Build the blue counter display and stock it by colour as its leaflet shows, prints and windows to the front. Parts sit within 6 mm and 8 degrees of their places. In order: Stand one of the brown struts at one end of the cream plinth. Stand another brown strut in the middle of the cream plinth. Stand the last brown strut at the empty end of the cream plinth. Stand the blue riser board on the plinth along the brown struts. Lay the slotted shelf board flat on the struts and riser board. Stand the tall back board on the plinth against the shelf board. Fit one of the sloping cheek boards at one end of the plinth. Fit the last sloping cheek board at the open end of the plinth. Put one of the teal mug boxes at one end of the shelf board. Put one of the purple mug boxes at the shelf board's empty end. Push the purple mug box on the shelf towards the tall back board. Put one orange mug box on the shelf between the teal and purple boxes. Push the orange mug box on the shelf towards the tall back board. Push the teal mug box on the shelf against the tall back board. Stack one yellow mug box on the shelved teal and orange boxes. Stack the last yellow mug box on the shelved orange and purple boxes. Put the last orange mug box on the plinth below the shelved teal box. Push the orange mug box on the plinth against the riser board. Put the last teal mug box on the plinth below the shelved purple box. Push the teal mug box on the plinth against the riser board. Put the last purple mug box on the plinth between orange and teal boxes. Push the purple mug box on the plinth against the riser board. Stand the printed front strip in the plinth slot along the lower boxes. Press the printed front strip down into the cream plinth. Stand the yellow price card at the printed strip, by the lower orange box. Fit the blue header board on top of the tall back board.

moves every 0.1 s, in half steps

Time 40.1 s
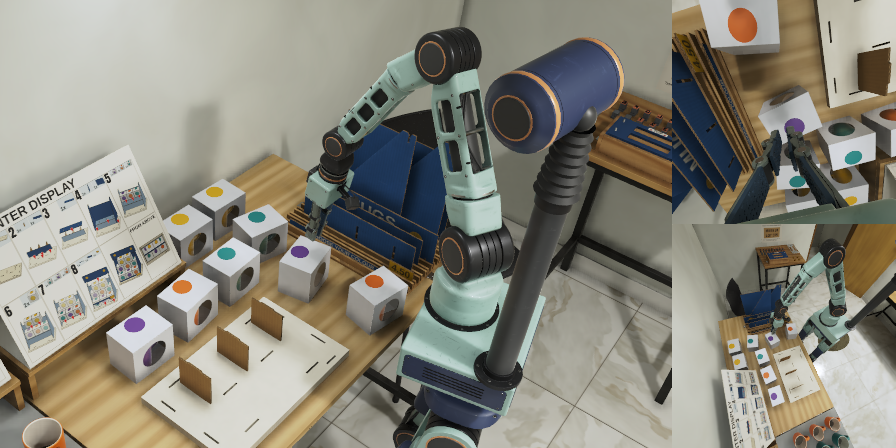C539 R516809619486599510440500420012e564669577

R556492614504502504500
R556492614506502506500
R555492613506500506500
R555494613506500506500e556526549
R552498607504500504500e553532549
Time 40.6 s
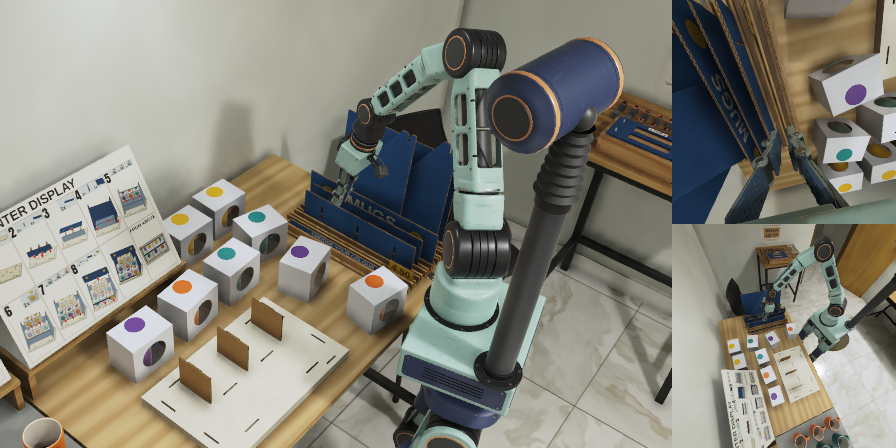C539 R531808650481597513440499420012e578675591

R546510593504502504500
R533526569
R520536542504500501500
R509536517
R501526504
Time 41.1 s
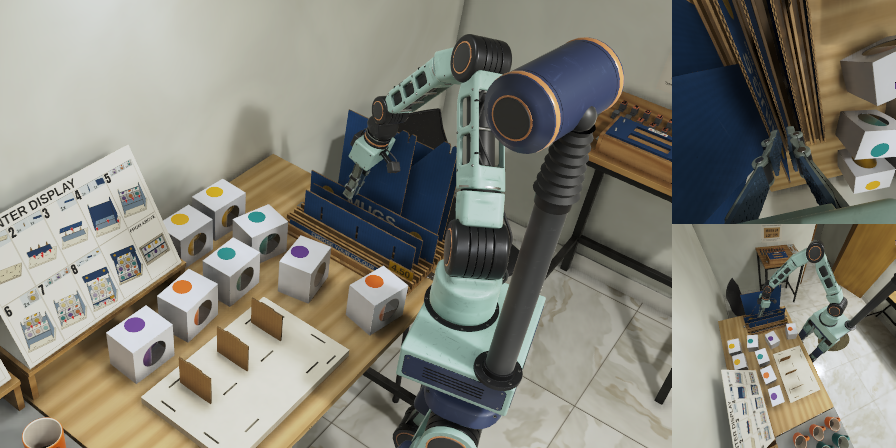C539 R537815663479597515440500420012e585683601

R499512499
hold
hold
hold
hold
R500514500499500501500
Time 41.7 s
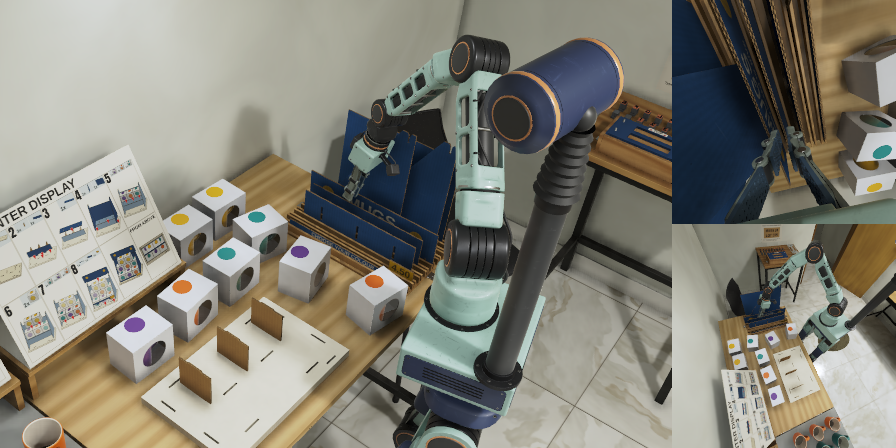C539 R537816663479597516440500420012e584684602

R501526501
R500532503
R500532500499500501500
R500528500
R500522500
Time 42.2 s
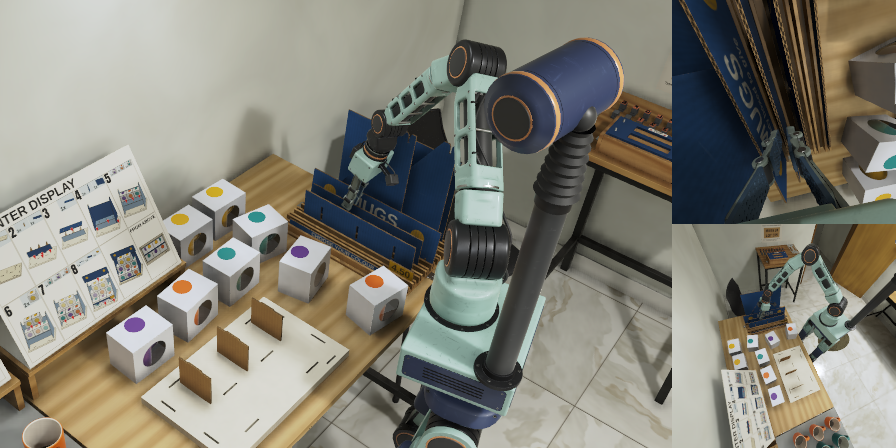C539 R538824664478597514440498420012e584689607

R500512500
hold
hold
R500500500500500500488
hold
hold
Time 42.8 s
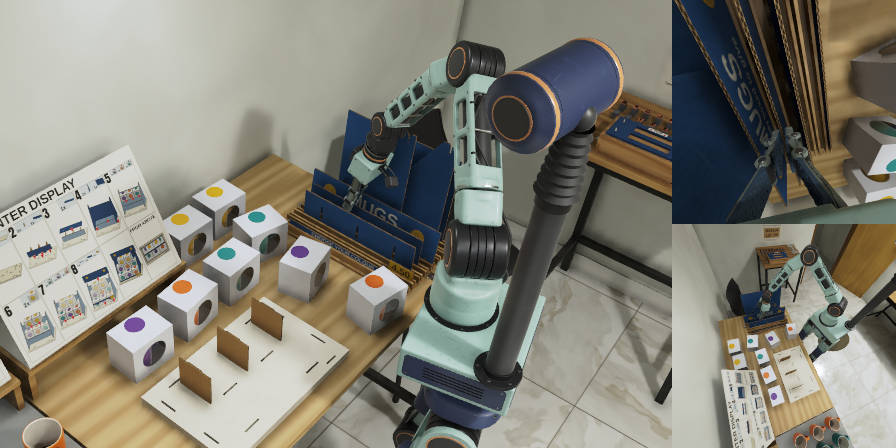C539 R537825664478597515440499420004e584690607

hold
hold
hold
hold
hold
R500478500
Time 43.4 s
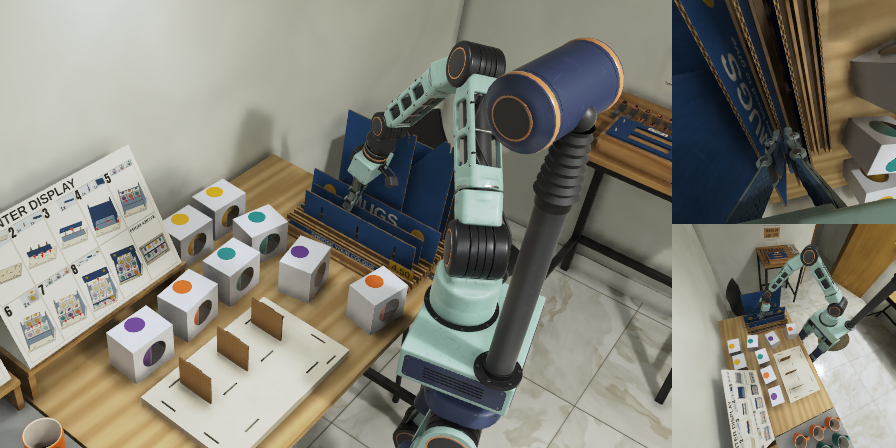C539 R537825664478597514440498420003e584690607

R500456500
R501438499501502499500
R501430499504502499500
R497408492506498497500
R493394479507494496500
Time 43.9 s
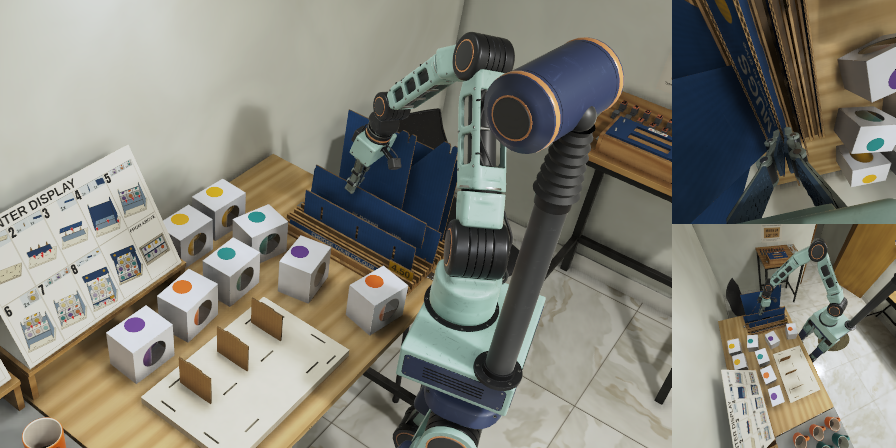C539 R537807663479596518440502420003e585679597

R482406449507484496500
R471432421506474494500
R459462399501464496500
R451482385499458496500
R446496380497458497500
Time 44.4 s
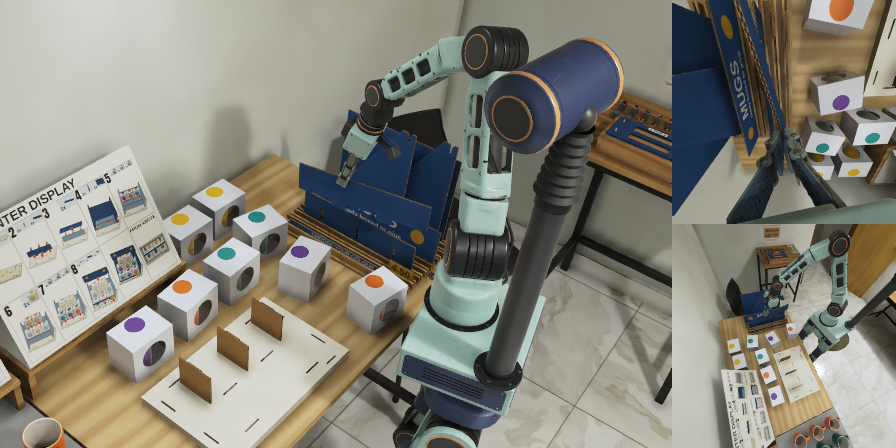C539 R529791641479596517463508407003e584666577

R445500379494462497500
R445502379493462499500e497488472
R445500379494460500500e497490477
R445500379494460500500
R443502378494460500500
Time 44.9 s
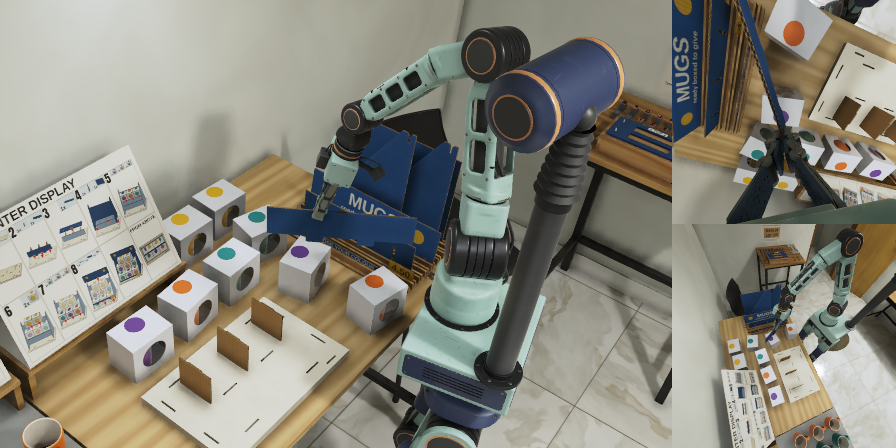C539 R515791608477597505499505400003e582661567

R443502378494460500500
R445502379494462500500
R445502379494462500500
R445502379494460500500
R445502379494460500500
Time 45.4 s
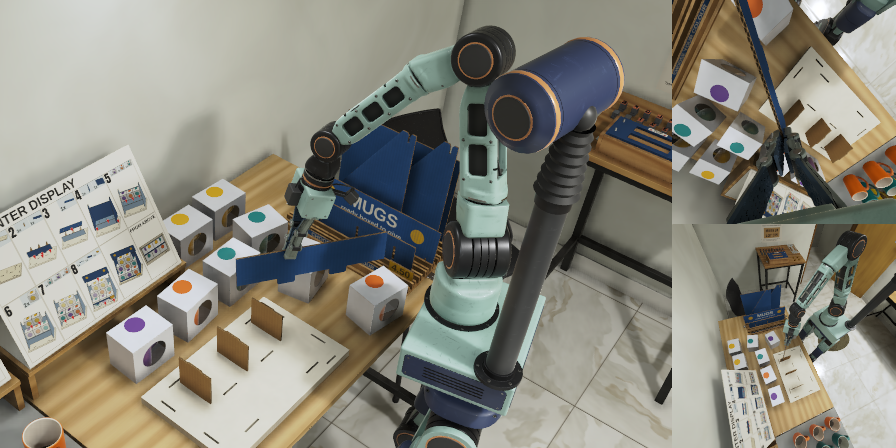C539 R500791574478597493536501407003e575661564

R444504380494462500500
R445508379496462501500
R446516380496460501500e439524528
R445528385496460501500
R445542393496462501500
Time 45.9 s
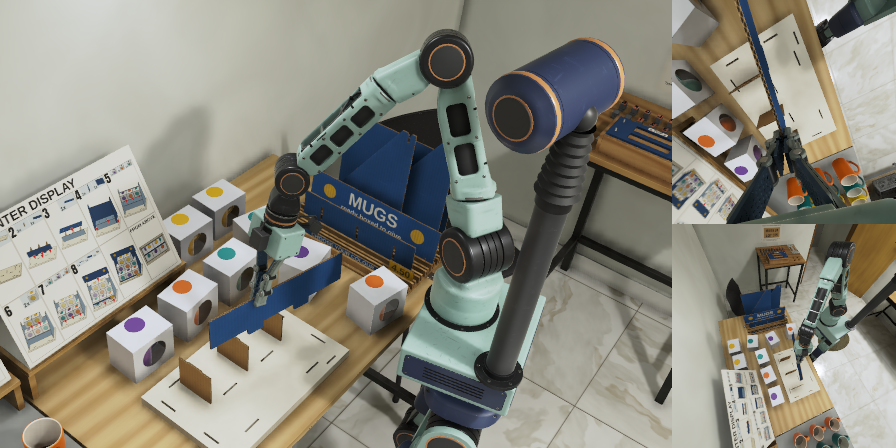C539 R485795542483597482568498426003e558667569

R452556414497470503500
R463564438500476503500
R478562468500486503500
R490556487500496503500
R499550499
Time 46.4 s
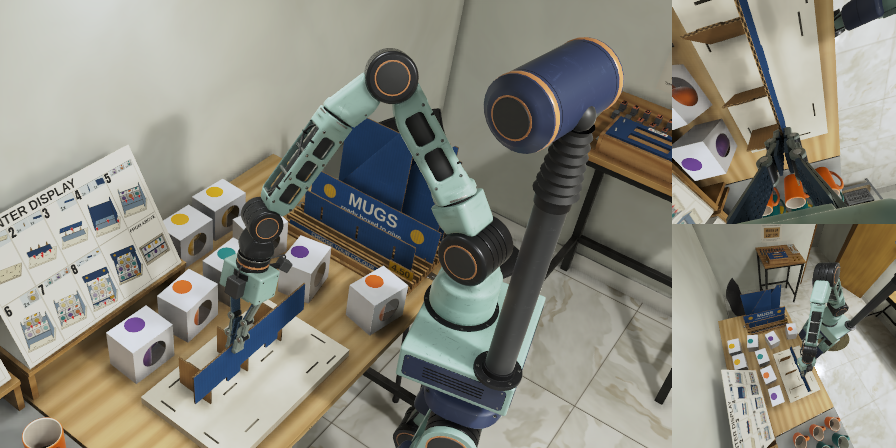C539 R477811527486597478580498441003e538677569

R501546501
R500538503
R499530501
R500516500
hold
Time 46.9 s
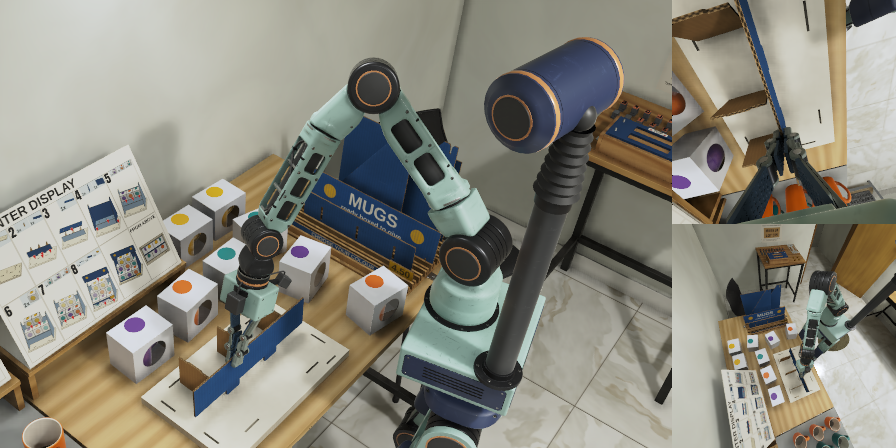C539 R477820527485597478580499440003e532682569

R501500501
hold
hold
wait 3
R499500501
R496502504
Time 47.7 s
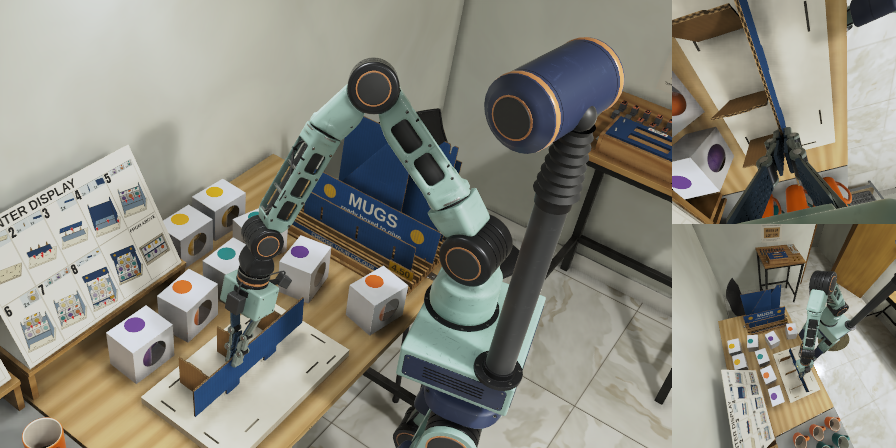C539 R477821528485597479580499440003e532682569

R493502507
R492504509
R494504506
R499506501
R500508500
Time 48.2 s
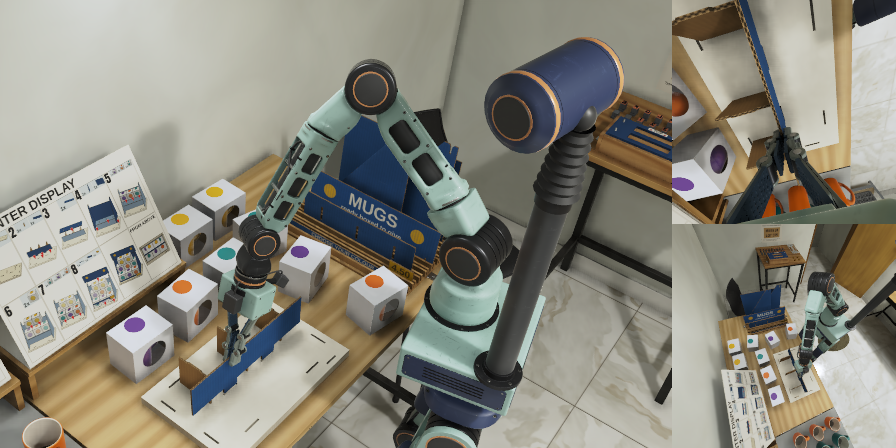C539 R475822529485597479580499440003e531683570

R500508500
R500508500
R500510500
R500512500
R500512500
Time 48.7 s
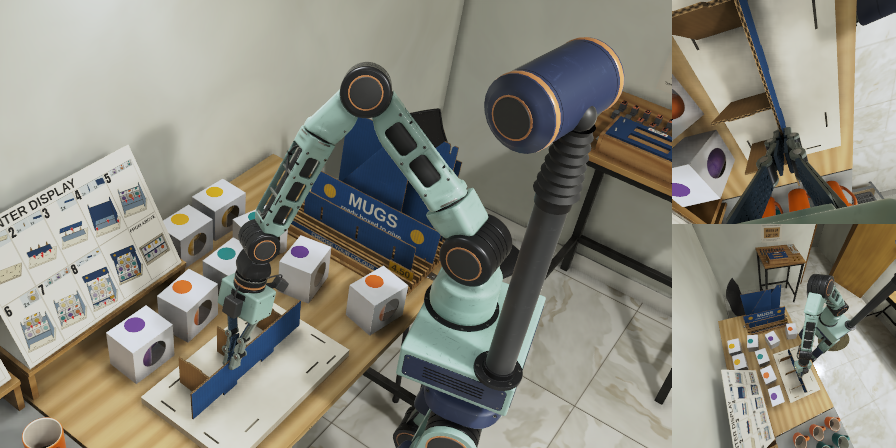C539 R475825529485597479580499440003e529685569

R500512500
R500510500
R500510500
R500508500
R500500500
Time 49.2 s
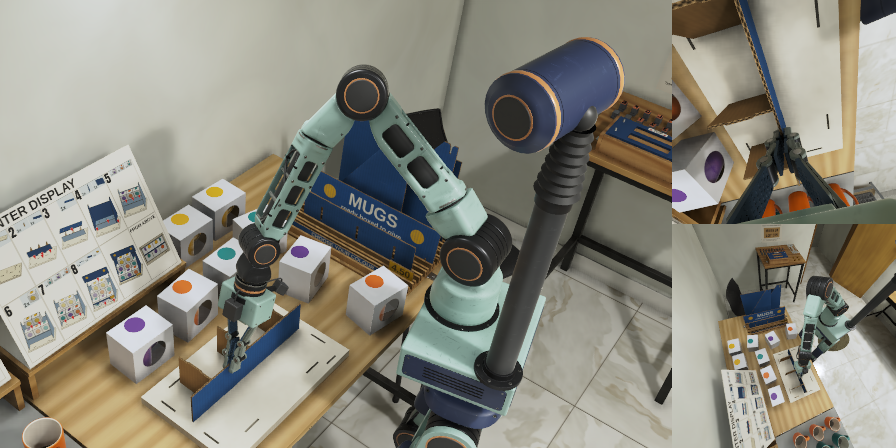C539 R475827529485597478580499441003e527686569

hold
hold
hold
hold
hold
hold
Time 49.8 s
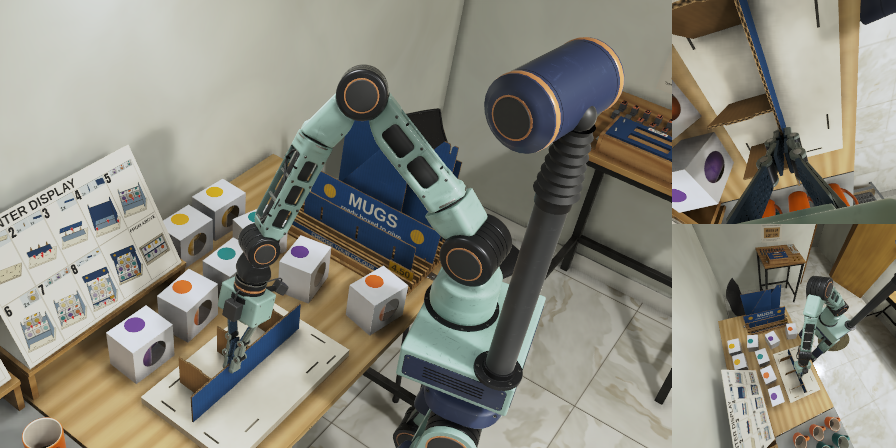C539 R475827529485597478580499440003e527686569

R500500500500500500510
R500500500500500500506
hold
hold
R501498501
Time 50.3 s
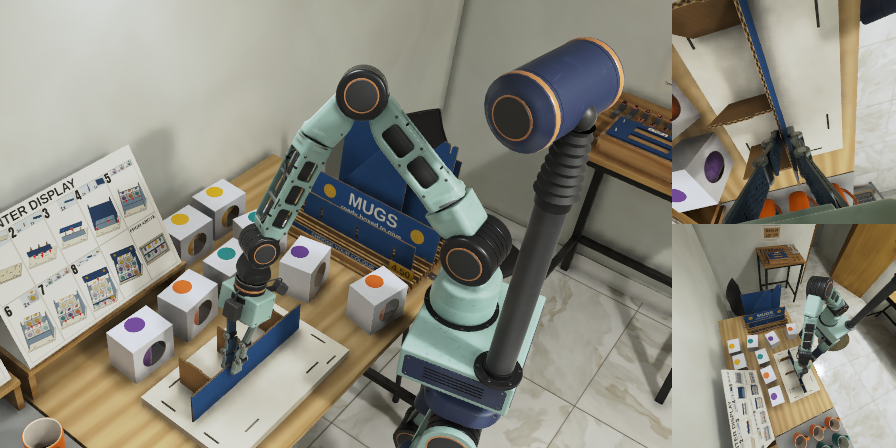C539 R475827529485597478580499441012e527686569

R503478506
R509456511
R519446529500506500500
R529446551500514500500
R542458577500526500500
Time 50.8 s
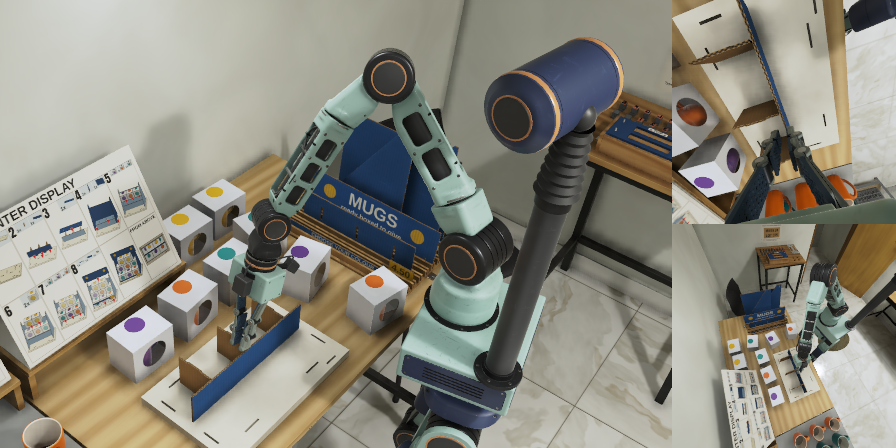C539 R480815537483597480576500434012e539678572

R553474600499536501500
R559486611499542501500
R561492612500542503500
R561494610500542503500
R561494610501542501500
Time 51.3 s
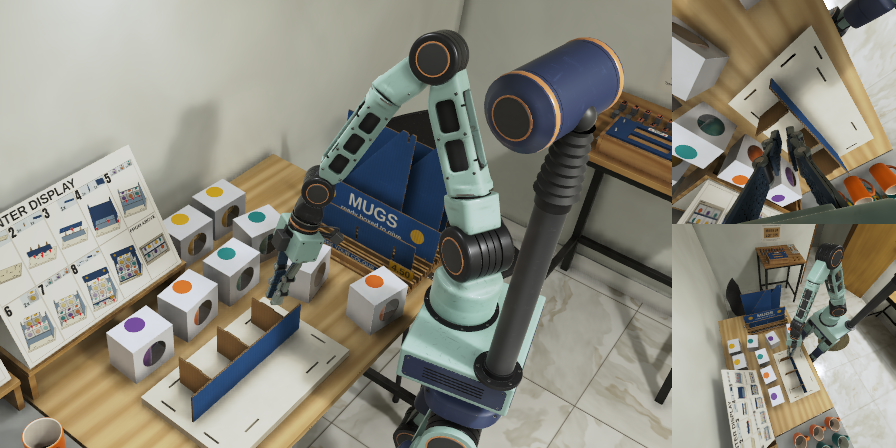C539 R497811567474596488544500410012e560670578

R561492612501542501500
R561494612501540501500
R562494611499542501500
R562494611500542503500
R561494612501542501500
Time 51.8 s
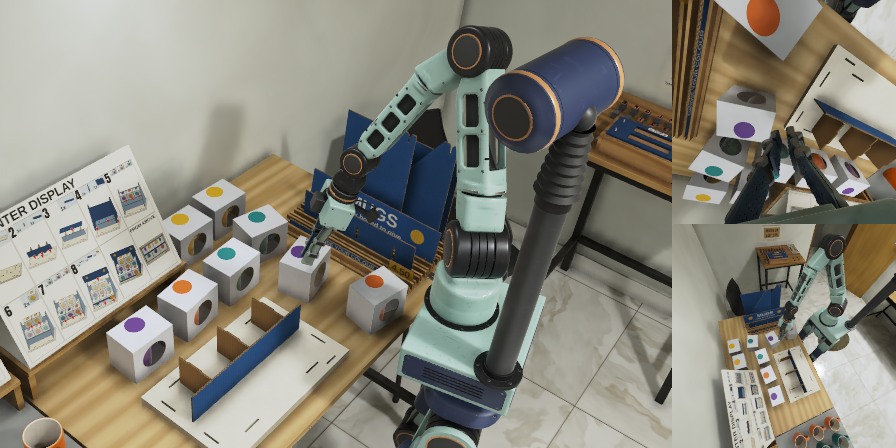C539 R513809598469595499506500400012e579669583

R561492610501542501500
R562494611501542501500
R563494612501542501500
R562494611501542501500
R562496611501542501500
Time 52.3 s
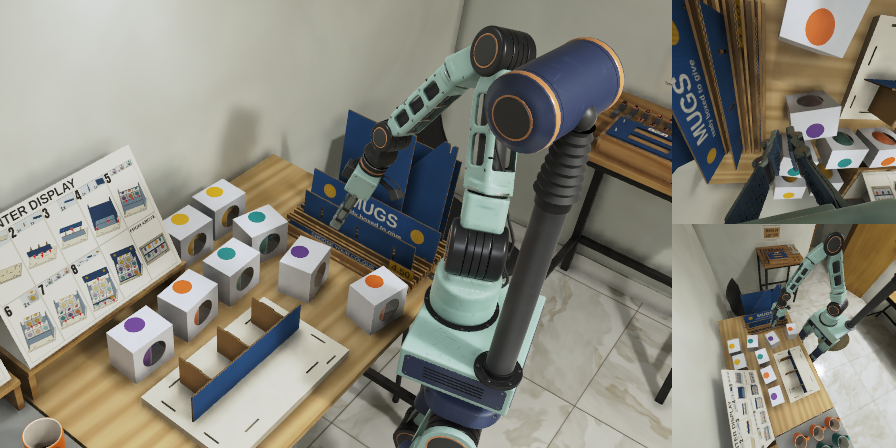C539 R530808628469594511466500406012e590670586

R561500607501542501500
R558504601501540501500
R545520580501532501500
R530534555501522501500
R514538528500512500500
